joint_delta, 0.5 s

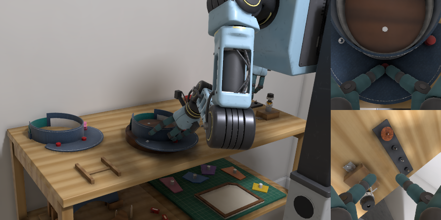R joints 16 56 -32 107 40 -73 65, 490 -336 924, 36 -9 -93, 79 -49 36, 112, tips 19 -89 118, 19 88 118, -19 23 131, -19 -23 131. L joints -29 19 -27 124 -21 -59 130, 360 152 862, 62 1 -78, 1 -100 0, 112, tips 18 88 118, 19 -82 122, -19 -9 126, -19 7 126. Torso joints 815. Base. Camera -556 864 1365, 76 -56 -34, -57 -82 5

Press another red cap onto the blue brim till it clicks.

R501500500500500499500500i500500500m500500499r500500500 L496501502502498504501500t500500500i500500500m500515493r500486493 B500500500
